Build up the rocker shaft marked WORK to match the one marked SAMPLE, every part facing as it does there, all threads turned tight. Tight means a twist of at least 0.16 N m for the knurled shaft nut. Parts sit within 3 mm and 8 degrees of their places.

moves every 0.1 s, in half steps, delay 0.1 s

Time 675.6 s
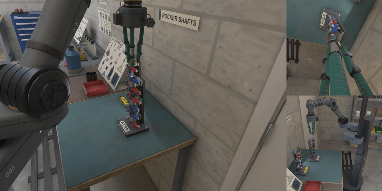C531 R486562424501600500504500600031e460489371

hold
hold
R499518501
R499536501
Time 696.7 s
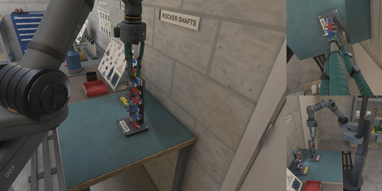C531 R486575424500600500561500579031e461491372

R500500500500548500494
R500500500500592500500
R500500500500610500500
R500500500499612501500e503506500
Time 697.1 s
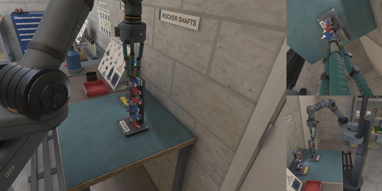C531 R486575424500600500585500552030e461491372

R500500500499614501500
R500500500500614500500
R500500500500614500500
R500500500499614501500
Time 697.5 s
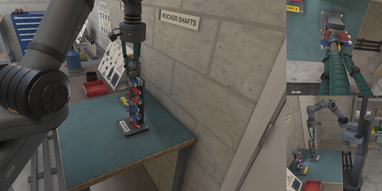C531 R486575424500600500595500470030e461491372

R500500500500614500500
R500500500500614500500
R500500500500612500500
R500500500500616500500
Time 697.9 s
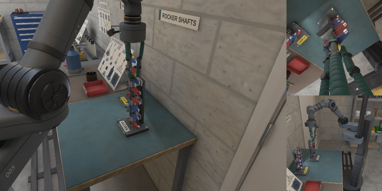C531 R486575424500600500540500408030e461491372

R500500500500614500500
R500500500500610500500
R500500500500586500500
R500500500500562500500
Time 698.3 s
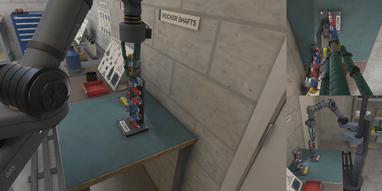C531 R486576424500600500457500410030e461490372

R500500500501552501500
R500500500501550501500
R500500500500548500500
R500500500499548501500
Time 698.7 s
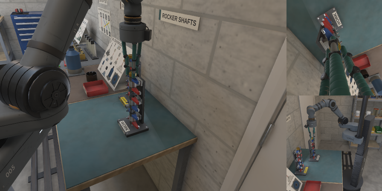C531 R486576424500600500423500436030e460489372

R500500500499548501500
R500500500500548500500
R500500500500536500500
R500500500500524500500
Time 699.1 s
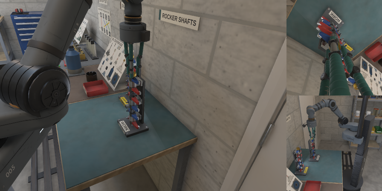C531 R486576424500600500406500466031e460489373

R500500500500518500500
R500500500500518500500
R500500500500518500500
R500500500500496500500
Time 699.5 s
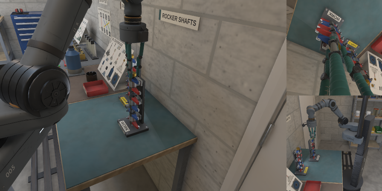C531 R486576424500600500402500481031e460489373

hold
hold
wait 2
R500500500500500500520
hold
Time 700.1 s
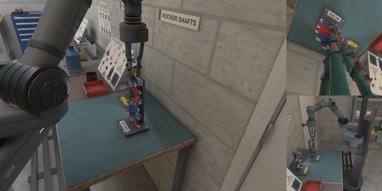C531 R486576424500600500402500479030e460489373

hold
hold
hold
hold
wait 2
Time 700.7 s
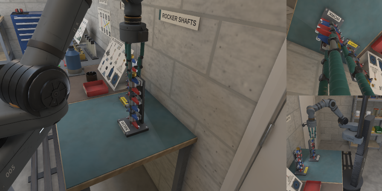C531 R486576424500600500402500479044e460489373

R500496500
R500478500
R499458499501502499500
R492436488508508497500
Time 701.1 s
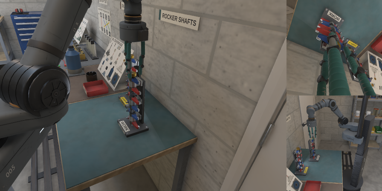C531 R486574424500600500402500479051e460489373

R484426472515516492500
R476442454519522491500
R470466443524526492500
R466484439526526492500
